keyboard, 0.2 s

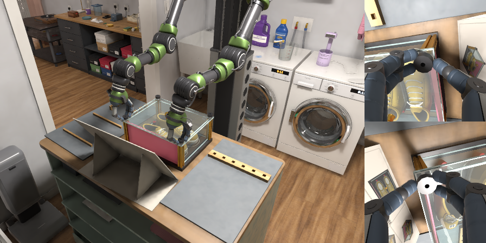R -276 718 1130, 11 98 13, 63 -17 76, 21, tips 0 -19 145, 12 18 147, -12 19 147. L -8 718 945, 14 98 11, -76 17 -63, 21, tips 0 19 145, 12 -19 147, -12 -20 147. Base. Camera 1748, 0 55 83, 100 0 0

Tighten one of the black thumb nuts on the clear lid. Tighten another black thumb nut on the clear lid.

R> a1 e3 x17 thumb 0 5 -2 index 0 -4 -2 middle 0 -5 -2 L> e3 x16 thumb 0 -3 -1 index 0 2 0 middle 0 3 -1
